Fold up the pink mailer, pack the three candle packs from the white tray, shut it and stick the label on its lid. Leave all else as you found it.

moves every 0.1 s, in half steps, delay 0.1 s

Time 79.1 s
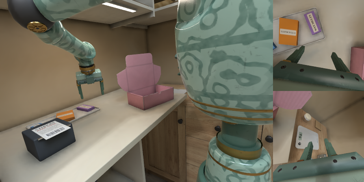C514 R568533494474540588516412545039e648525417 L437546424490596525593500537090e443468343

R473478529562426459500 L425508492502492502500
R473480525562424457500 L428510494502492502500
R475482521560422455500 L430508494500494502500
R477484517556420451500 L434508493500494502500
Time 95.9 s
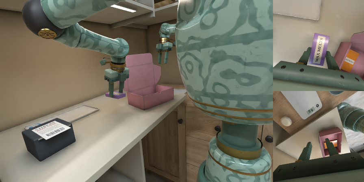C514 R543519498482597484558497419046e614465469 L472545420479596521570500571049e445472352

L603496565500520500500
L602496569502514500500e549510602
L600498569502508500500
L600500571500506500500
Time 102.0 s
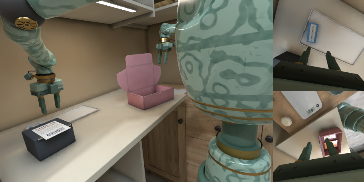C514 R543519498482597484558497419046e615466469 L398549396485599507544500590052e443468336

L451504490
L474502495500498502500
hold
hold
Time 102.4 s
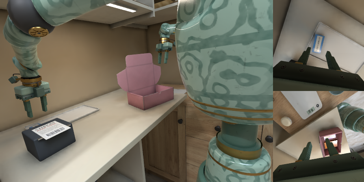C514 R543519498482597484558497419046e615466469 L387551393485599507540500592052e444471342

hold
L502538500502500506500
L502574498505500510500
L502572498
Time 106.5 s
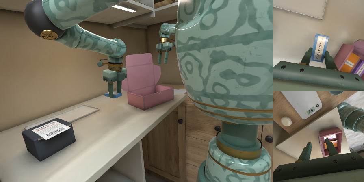C514 R543519498482597484558497419046e615466469 L471546421483597514564500577040e446473353

L605494555500528500500
L601496559500522500500
L599498563502514500500
L600500571502508500500
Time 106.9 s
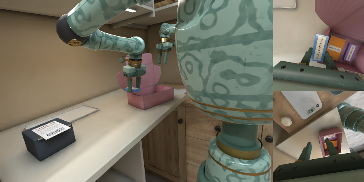C514 R543519498482597484558497419046e615466469 L494545434486598517578501563040e454476373

L600502575502506498500
L596502573
L590502568502502500500
L573502556502502500500
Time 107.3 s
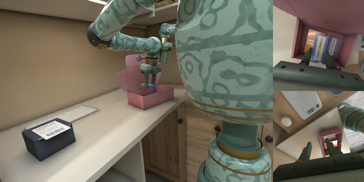C514 R543519498482597484558497419046e615466469 L516546450487598518581500559040e471479393

L554502543
L529500523
hold
hold
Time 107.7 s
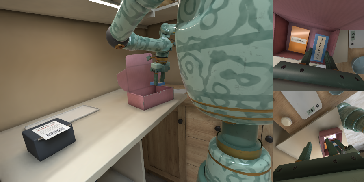C514 R543519498482597484558497419046e615466469 L528546460487597518581500558040e484480402

L498500498
hold
hold
L500528500
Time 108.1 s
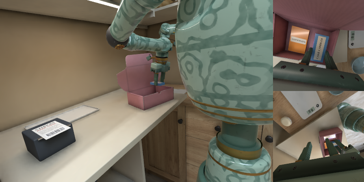C514 R543519498482597484558497419046e615466469 L528546460487597518581500558040e483480401

L500556500
L500566500
L500562500
L500546498
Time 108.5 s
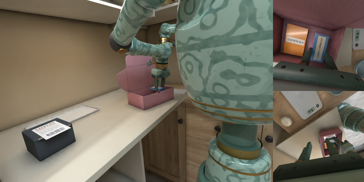C514 R543519498482597484558497419046e615466469 L528556460487598518581500558040e486486400

L500528498
L502518498
L502512500
hold
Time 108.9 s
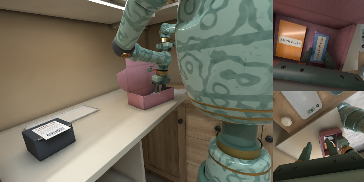C514 R543519498482597484558497419046e615466469 L528564460487597518581500558040e488490399

hold
hold
L500500498500500500512
hold
hold
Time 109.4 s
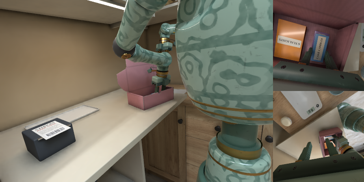C514 R543519498482597484558497419046e615466469 L528565460487597518581500558048e489490399

L500498500
L500478500
L500440500
L496412498
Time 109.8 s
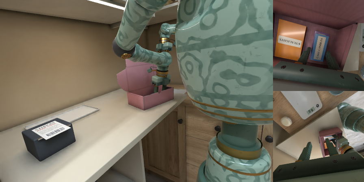C514 R543519498482597484558497419046e615466469 L528563460487597518581500558052e488490399

L494404494
L477412481498490498496
L448430461496478496500
L417446440494466494496
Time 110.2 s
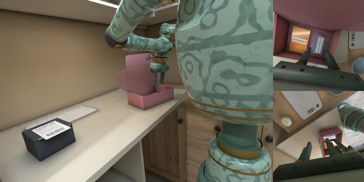C514 R543519498482597484558497419046e615466469 L526544458487598518580499560048e481479400

L394454423492454492500
L386460416492444492496
L386464418492438492500
L398462429492434490496
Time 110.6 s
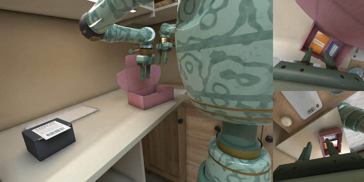C514 R543519498482597484558497419046e615466469 L502532441488599509551498586040e457468382

L413460444493430488500
L420460468497424480500
L417458492500416470500
L421464516504416466505
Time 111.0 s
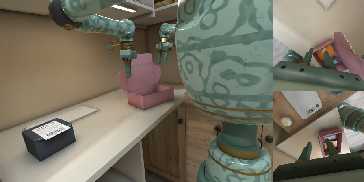C514 R543519498482597484558497419046e615466469 L485525431496600502505498600036e449462369

L432476536504428468500
L445488551503444474505
L453498564503460482500
L467502554501476488500
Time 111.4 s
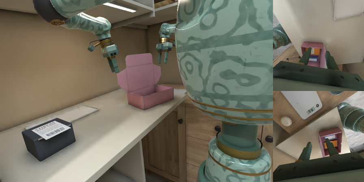C514 R543519498482597484558497419046e615466469 L469519438517598509452501588046e446461363

L485502523502490496500
hold
L502498498
hold
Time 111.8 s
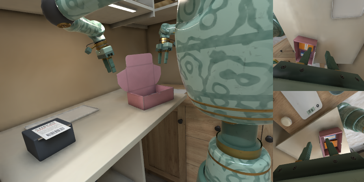C514 R543519498482597484558497419046e615466469 L464520445522597512442503581046e448462366

R492504494500500502500 L508504504
R477508483502498502500 L522512509502500502500
R467512474504498502500 L535518512504498504500
R462514470 L539520514e509506518
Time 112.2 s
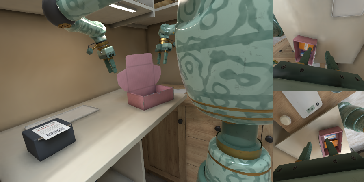C514 R540520496481597484559498419046e614466469 L467521446521597513442502582046e448463367

R467516474502500502500 L535520516502500500497e509502518
R473518479 L527518517e509504518
R483516487500500500472 L517514511500500500475e507506512
R494506494 Le504506506
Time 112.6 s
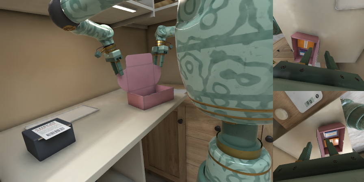C514 R532524490480597486559500419046e609469467 L474526450520597514442500581029e450464372

hold
hold
R502498498500500502482 L502498500500500500482
R500498500
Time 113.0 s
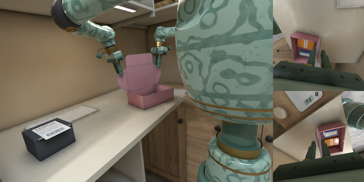C514 R532525490481597486559500419018e608469467 L475526450520597514442500581018e451465372

R500500500500500500500
hold
R502498492500522500500 L506498496500476502500
R505498482502564500500 L515498489500436502500
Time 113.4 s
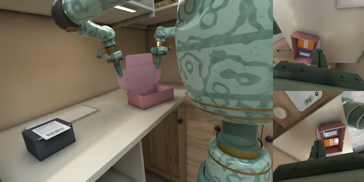C514 R532525490480597486559500419002e609469467 L475526450520597514442500581002e451465372

R505498474502596500500 L525498485500406500500
R500498468498608500500e529472511 L531498486498392498500
R492498466496610500500e506470506 L532500494498388498500
R488498467498610500500e486470503 L532502500498390498500
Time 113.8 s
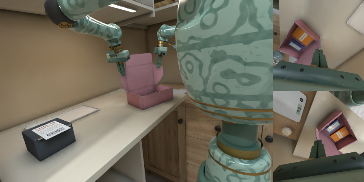C514 R533524486476597501499501400002e617466470 L479526448507597524405499530002e449462369

R486500467502606504500 L534502500502394500500
R486502467507600510500 L534504498510402503500
R498510464519578523500 L533512486525422511500
R518524457538548536500 L536526468545452524500
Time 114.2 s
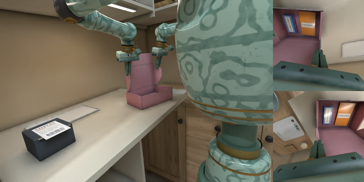C514 R531525479482596521426501432002e612460470 L486526448485596524413499451002e453457378

R532536452552522543500 L536538454556478535500
R534544458558504543500 L530546454558496539500e520590507
R526536469546496532521e527580487 L522536467544502532500e518600493
R513516485521498515500 L511516483521502515500
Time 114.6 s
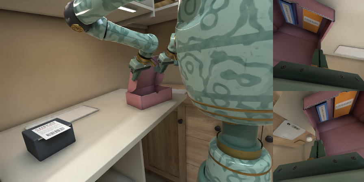C514 R536532469462573557415496448002e618469469 L494534440458572554424504435002e456468381

hold
R500500500
R500500500500500500523
hold
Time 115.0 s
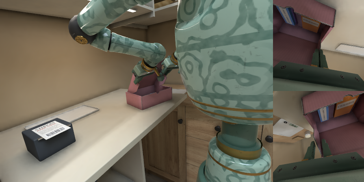C514 R537534467457565563415495447023e620474468 L495536438454565561423505436002e458474380

hold
hold
R504494494
R511484483
R517476475
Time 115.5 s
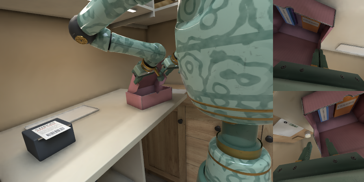C514 R538533466456565563416495447046e621474468 L495536438454565561423505436002e458474380

R519472473
R523478479480512503500e516488503
R532490490446530507500e540474508
R540496500435522517500
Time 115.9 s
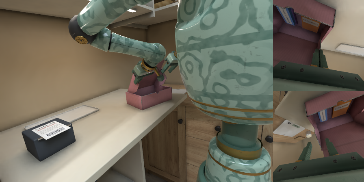C514 R542528462458568560414491450046e623473469 L495536438454565561423504436002e458474380

R544494504450492533500
R547492516478470541500
R546494534506464538500 L502498498
R536498542524462531500
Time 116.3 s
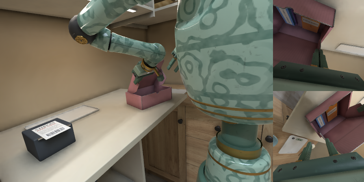C514 R551527463443576532420458458046e650470466 L495536438454565561423504436002e458474380

R518498543529460527500
R506494536533458524500
R497486526535456524500
R493480520537452524505
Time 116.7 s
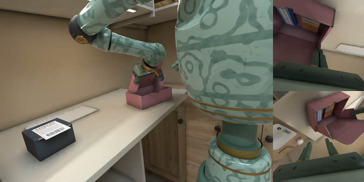C514 R556526472420555525447455428046e667471458 L495536438454565561423504436002e458474380

R495478514539450522500
R497480510539450520500
R494480504539450520500
R486482497541452522506
